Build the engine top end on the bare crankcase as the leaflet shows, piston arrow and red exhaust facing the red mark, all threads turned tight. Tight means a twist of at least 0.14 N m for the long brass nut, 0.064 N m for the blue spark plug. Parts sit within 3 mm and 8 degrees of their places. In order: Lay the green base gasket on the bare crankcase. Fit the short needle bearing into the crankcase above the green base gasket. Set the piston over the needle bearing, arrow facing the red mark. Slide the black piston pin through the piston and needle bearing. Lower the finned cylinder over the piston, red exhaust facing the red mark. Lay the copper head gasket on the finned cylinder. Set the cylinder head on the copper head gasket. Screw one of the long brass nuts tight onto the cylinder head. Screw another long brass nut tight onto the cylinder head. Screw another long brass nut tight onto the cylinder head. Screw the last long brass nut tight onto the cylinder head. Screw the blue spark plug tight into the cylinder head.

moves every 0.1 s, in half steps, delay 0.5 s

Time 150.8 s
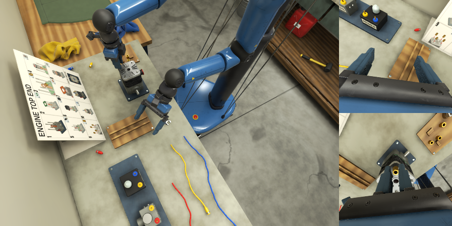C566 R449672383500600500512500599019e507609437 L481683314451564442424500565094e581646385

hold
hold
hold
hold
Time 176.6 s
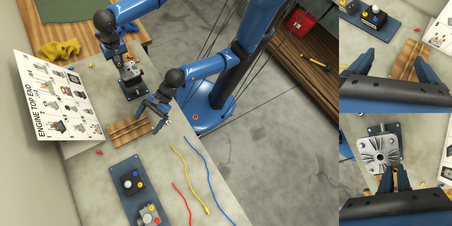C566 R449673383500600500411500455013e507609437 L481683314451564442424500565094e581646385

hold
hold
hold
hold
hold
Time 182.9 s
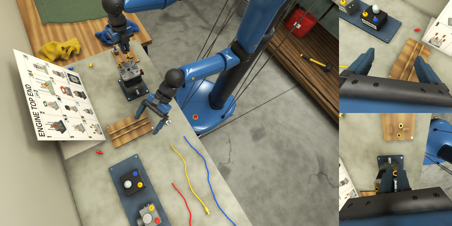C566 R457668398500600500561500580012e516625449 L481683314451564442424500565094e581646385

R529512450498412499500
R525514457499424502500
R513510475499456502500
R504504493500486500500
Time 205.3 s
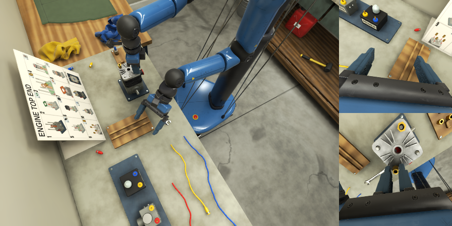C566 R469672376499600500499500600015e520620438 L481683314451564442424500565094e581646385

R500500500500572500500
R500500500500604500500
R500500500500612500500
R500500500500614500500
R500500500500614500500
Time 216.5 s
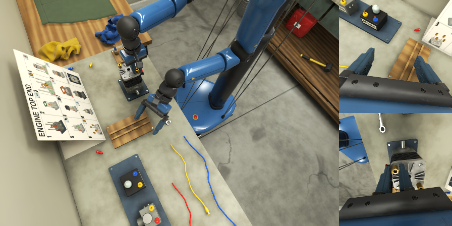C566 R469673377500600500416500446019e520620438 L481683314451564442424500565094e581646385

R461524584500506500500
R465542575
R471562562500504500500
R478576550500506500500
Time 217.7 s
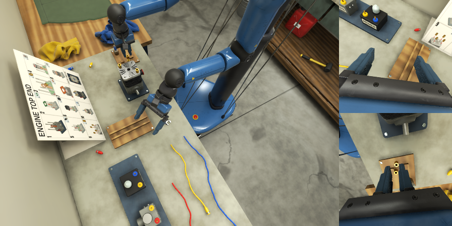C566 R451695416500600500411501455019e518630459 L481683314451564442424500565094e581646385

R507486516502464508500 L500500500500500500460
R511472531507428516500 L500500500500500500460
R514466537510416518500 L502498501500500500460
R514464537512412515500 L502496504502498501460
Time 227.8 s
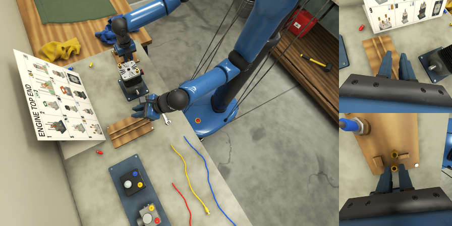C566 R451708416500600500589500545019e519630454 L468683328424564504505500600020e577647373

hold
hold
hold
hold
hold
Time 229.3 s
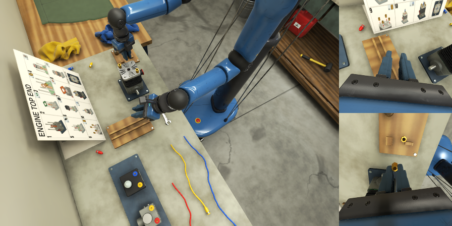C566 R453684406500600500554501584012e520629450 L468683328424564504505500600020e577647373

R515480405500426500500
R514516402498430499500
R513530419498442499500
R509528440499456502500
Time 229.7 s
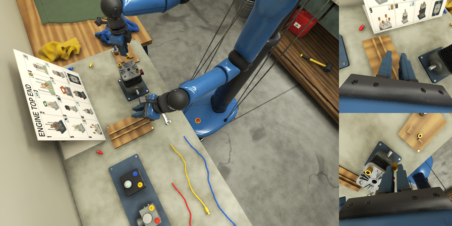C566 R454667394500600500507500600012e517623442 L468683328424564504505500600020e577647373

R503516469499476502500
hold
hold
hold
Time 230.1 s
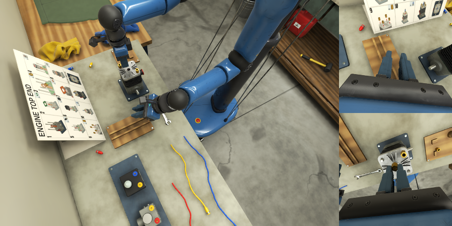C566 R458668373501600501453500588012e514612430 L468683328424564504505500600020e577647373

hold
hold
R500508500
R500514500
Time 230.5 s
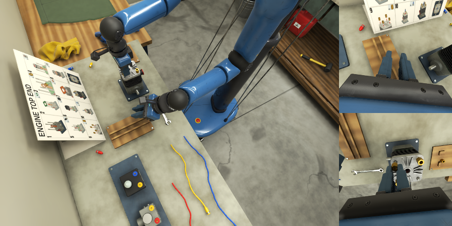C566 R458669370500600500447500585012e514610427 L468683328424564504505500600020e577647373

R502512501
R500508500497506501500
R501506498499546502500
R503502495500588500500
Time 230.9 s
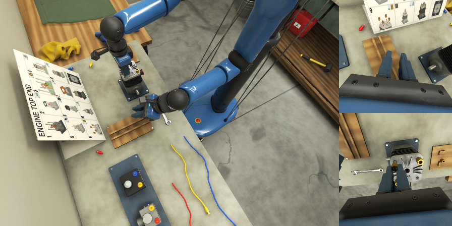C566 R458670370500600501447500585012e514610427 L468683328424564504505500600020e577647373

R501502494501606498500
R500502493501610498500
R498502492500610500500
R497502493500610500500
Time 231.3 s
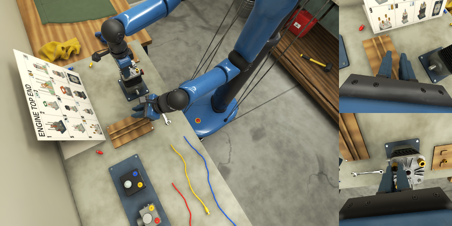C566 R458672370500600500461500592012e514610427 L468683328424564504505500600020e577647373

R496502495500610500500
R494502494500610500500
R493502496500610500500
R492502497500610500500
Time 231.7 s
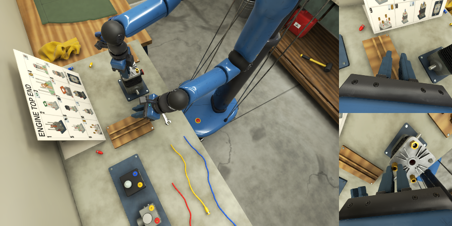C566 R458672369500600500541500591012e514608426 L468683328424564504505500600020e577647373

R493502500500608500500
R492502502500610500500
R493502503500610500500
R492502505500610500500
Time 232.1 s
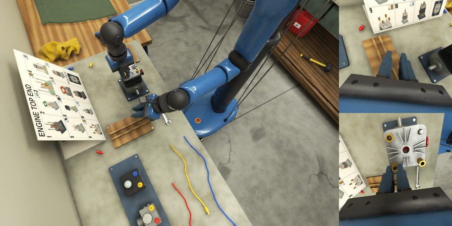C566 R457672367500600500595500531012e512605425 L468683328424564504505500600020e577647373

R494502506500610500500
R496502507500610500500
R497502508500608500500
R497502508500608500500
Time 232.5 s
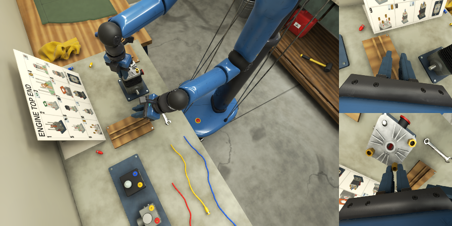C566 R455672368500600500581500441012e511604424 L468683328424564504505500600020e577647373

R500502507500610500500
R502502508500610500500
R503502507500610500500
R505502508500610500500
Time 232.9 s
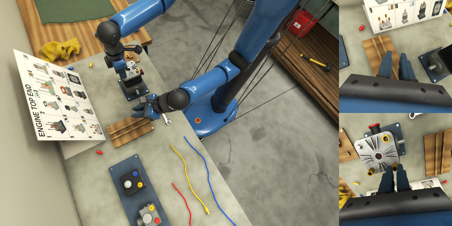C566 R454672369500600500521500402012e511604425 L468683328424564504505500600020e577647373

R506502506500610500500
R507502504501610498500
R508502503500610500500
R509502501500610500500
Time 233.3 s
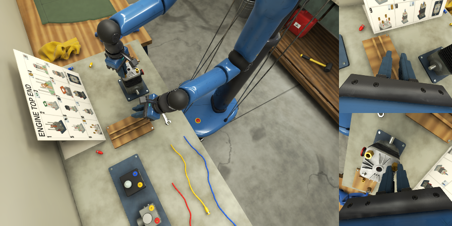C566 R455672370500600500441500419012e512606426 L468683328424564504505500600020e577647373

R507502500501610498500
R508502498501602498500
R506502499500562500500
R502502501500522500500
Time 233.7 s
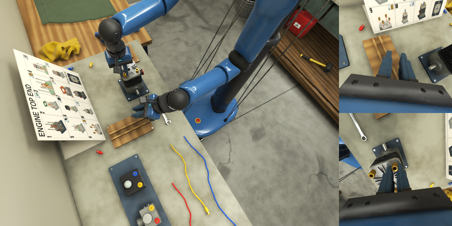C566 R456672371500600500400500500012e513609427 L468683328424564504505500600020e577647373

hold
hold
R500502500500498500510
R500502500500498500507
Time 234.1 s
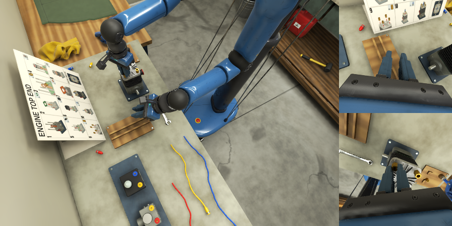C566 R457672371500600500417500555012e514610428 L468683328424564504505500600020e577647373

hold
hold
R498500499500492500500
R496498495500452500500
R493496489500408500500
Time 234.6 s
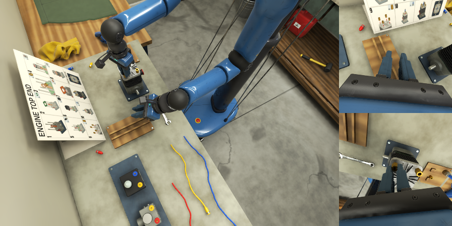C566 R457672371500600500418500557012e514610427 L468683328424564504505500600020e577647373

R495496490500388500500
R498498496500386500500
R500500500500386500500
R501500503498386499500
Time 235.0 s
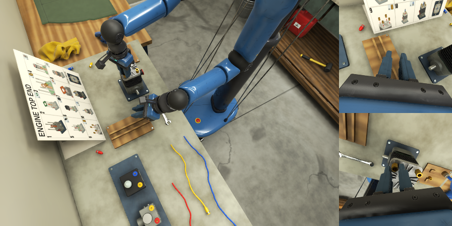C566 R457672371500600500410500543019e513609427 L468683328424564504505500600020e577647373

R501500503498386499500
R500500500500386500500
R500498500499386502500
R500498500500386500500
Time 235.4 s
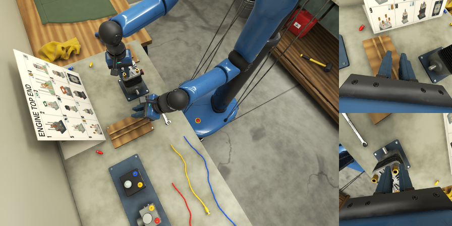C566 R456672369500600501409500460019e512606425 L468683328424564504505500600020e577647373

R500500500500386500500
R501498498500386500500
R502500501500386500500
R500500500500386500500
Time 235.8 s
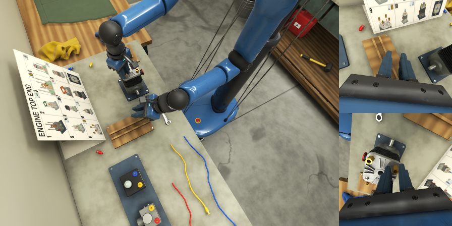C566 R456672369500600500483500402019e513607426 L468683328424564504505500600020e577647373

R500500500500386500500
R500498500500386500500
R502500501500386500500
R500500500500386500500
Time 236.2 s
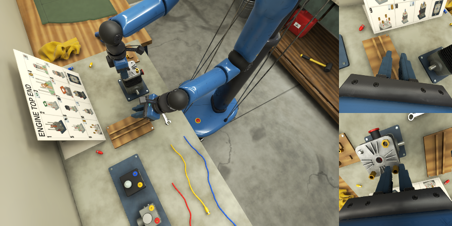C566 R456672369500600500564500423019e513607426 L468683328424564504505500600020e577647373

R500500500500386500500
R500498500498384499500
R502500501498386499500
R500500500499386502500
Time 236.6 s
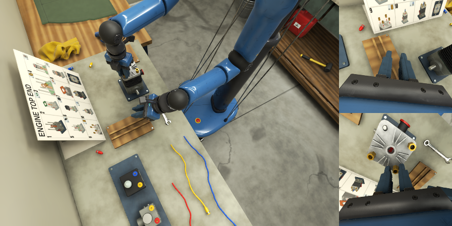C566 R456672369500600500599500489019e513607426 L468683328424564504505500600020e577647373

R500500500499386502500
R500498500500394500500
R500498500500434500500
R500500500500478500500
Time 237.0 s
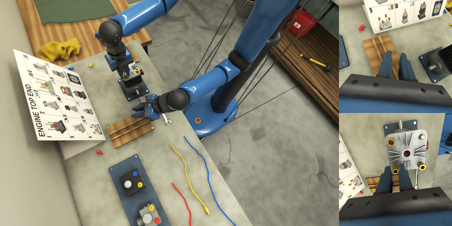C566 R456672369501600500572500569019e512607426 L468683328424564504505500600020e577647373

hold
hold
R502498501500500500488
hold
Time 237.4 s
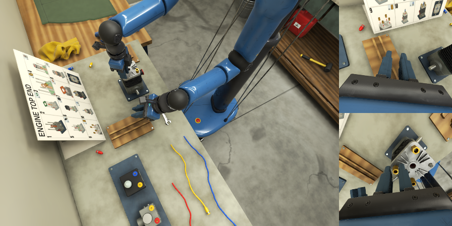C566 R456672369500600500508500600019e512607426 L468683328424564504505500600020e577647373

R500500500
hold
hold
hold
R500498500500508500500
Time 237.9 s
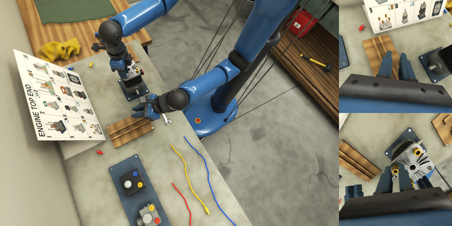C566 R456672369500600500507500600019e512607426 L468683328424564504505500600020e577647373

R500500500500548500500
R500500500500592500500
R500500500500610500500
R500500500502614501500
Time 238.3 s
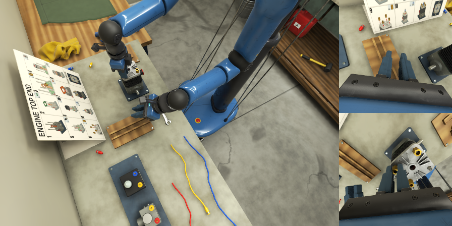C566 R456672369501600500508500600012e512606426 L468683328424564504505500600020e577647373

R500500500502614501500
R500500500500614500500
R500500500500614500500
R500500500500614500500
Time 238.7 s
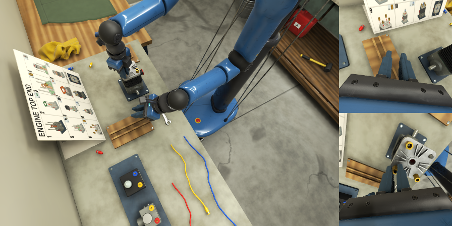C566 R456672369500600500569500572012e512607426 L468683328424564504505500600020e577647373

R500500500500614500500
R500500500500614500500
R500500500500614500500
R500500500500614500500
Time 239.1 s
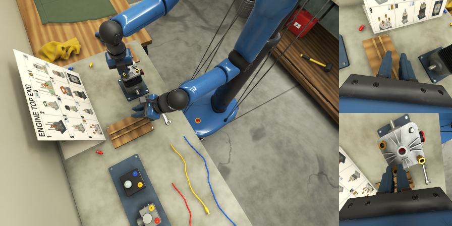C566 R456672369500600500600500494012e513607426 L468683328424564504505500600020e577647373

R500500500500614500500
R500500500500614500500
R500500500500614500500
R500500500500614500500
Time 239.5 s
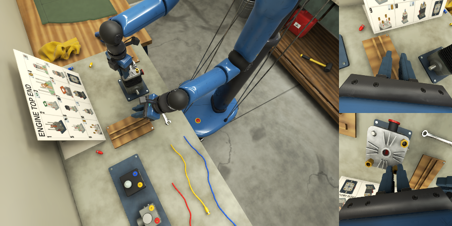C566 R456672369500600500568500426012e513607426 L468683328424564504505500600020e577647373

R500500500500614500500
R500500500500614500500
R500500500500614500500
R500500500500614500500
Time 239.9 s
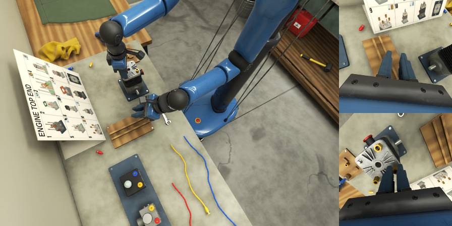C566 R456672369499600500487500401012e513607426 L468683328424564504505500600020e577647373

R500500500500616500500
R500500500500616500500
R500500500500614500500
R500500500500606500500
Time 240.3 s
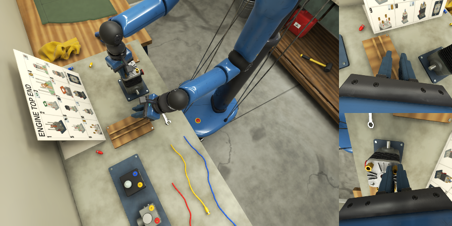C566 R456672369500600500416500446012e513607426 L468683328424564504505500600020e577647373

R500498500500566500500
hold
hold
R500498500498500499500
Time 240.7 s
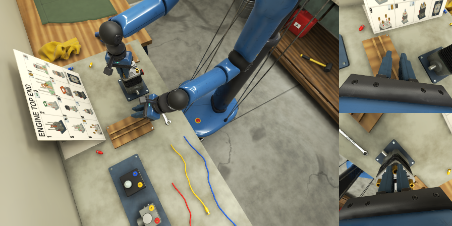C566 R456672369500600500405500530012e512607426 L468683328424564504505500600020e577647373

hold
R500498500500500500500
R500498500500500500510
R500498500500500500507
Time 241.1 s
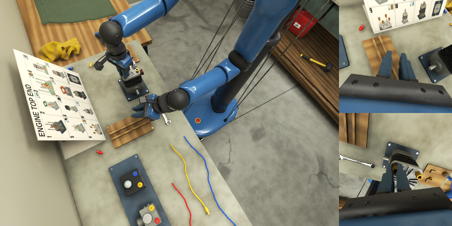C566 R456672369500600500417500556012e512607426 L468683328424564504505500600020e577647373

hold
hold
R502502501500492500500
R502500501500452500500
R500500500500408500500
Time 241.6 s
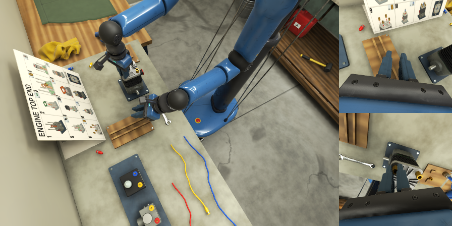C566 R456672369500600500417500556014e512607426 L468683328424564504505500600020e577647373

R500500500500390500500
R500500500500386500500
R502500501500386500500
R502498501500386500500
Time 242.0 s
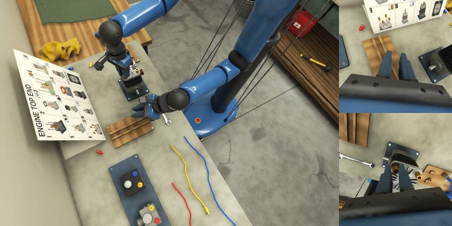C566 R456672369500600500406500534019e512607426 L468683328424564504505500600020e577647373

R500500500500386500500
R500500500498386499500
R500498500498386499500
R499500502500386500500
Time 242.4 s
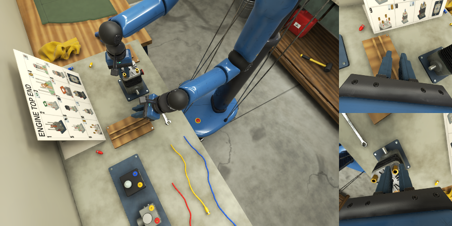C566 R456672369500600500408500460019e512606426 L468683328424564504505500600020e577647373

R500500500500386500500
R500498500500386500500
R502498501500386500500
R502500501500386500500
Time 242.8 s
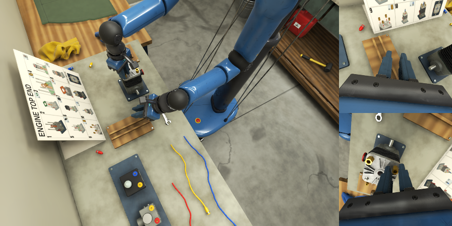C566 R456672369500600500472500404019e512607426 L468683328424564504505500600020e577647373

R500500500500386500500
R500500500500386500500
R500500500500386500500
R500500500498384499500
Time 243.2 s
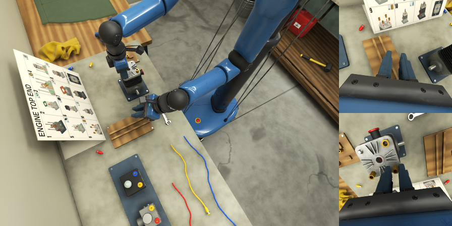C566 R456672369500600500555500417019e512607426 L468683328424564504505500600020e577647373

R500498500498384499500
R502498501499386502500
R502500501499386502500
R500500500500386500500
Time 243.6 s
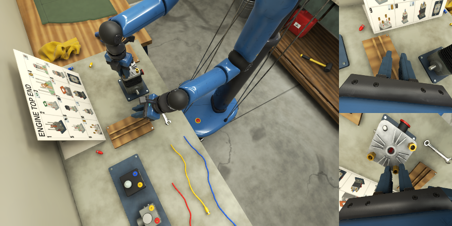C566 R456672369500600500600500500019e512607426 L468683328424564504505500600020e577647373

R500498500500386500500
R500498500500394500500
R500500500500434500500
hold
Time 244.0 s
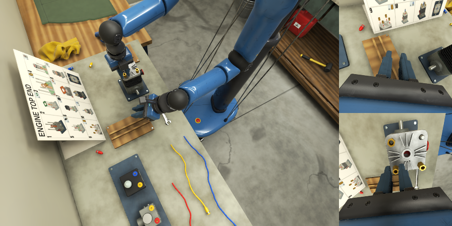C566 R456672369500600500564500577019e513607426 L468683328424564504505500600020e577647373

hold
R502500501500500500500
hold
R500500500500500500488
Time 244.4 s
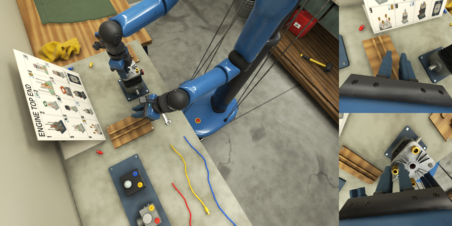C566 R456672369500600500508500600019e512606426 L468683328424564504505500600020e577647373

hold
hold
hold
R500498500500508500500
R500498500500548500500
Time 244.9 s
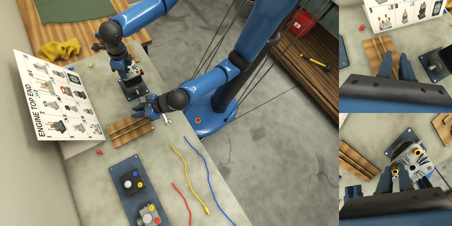C566 R456672369500600500508500600019e512606426 L468683328424564504505500600020e577647373

R500500500500592500495
R500500500500610500500
R500500500500614500500
R500500500500614500500
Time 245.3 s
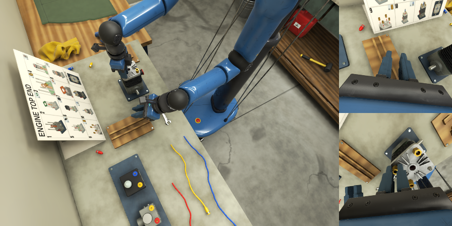C566 R456672369500600500508500600012e512606426 L468683328424564504505500600020e577647373

R500500500500614500500
R500500500500614500500
R500498500500614500500
R500498500501614498500
